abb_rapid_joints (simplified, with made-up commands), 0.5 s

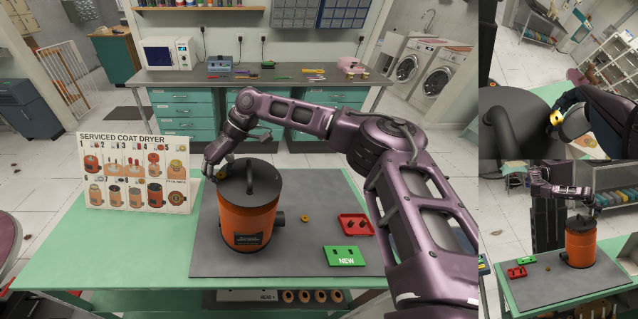R joints 95 24 -94 77 128 -72 -65, 493 13 281, -1 0 -100, -39 92 0, 24, tips 13 21 104, 20 58 105, 5 57 105, -8 34 55, -18 33 50. Torso joints 745. Base. Camera 136 -8 653, 75 -6 -66, -8 -100 0
MoveAbsJ [95.1,24.0,-93.8,77.3,128.2,-72.3,-65.3], v10, fine, tool0;
g_MoveTo 23.9;
Set_thumb [12.9,21.0,104.4];
Set_index [20.4,57.9,104.8];
Set_middle [4.9,57.0,104.9];
Set_ring [-8.5,33.5,55.0];
Set_little [-18.4,32.9,49.5];
Set_torso [744.8];
Set_base [0.0,0.0,0.0];

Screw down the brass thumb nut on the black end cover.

MoveAbsJ [96.0,22.2,-94.9,74.7,130.3,-75.4,-71.4], v30, fine, tool0;
g_MoveTo 4.4;
Set_thumb [15.6,46.7,94.4];
Set_index [18.2,46.8,101.8];
Set_middle [4.9,45.4,99.9];
Set_ring [-8.5,33.5,52.0];
Set_little [-17.3,32.9,47.5];
Set_torso [743.9];
Set_base [0.0,-0.1,0.0];
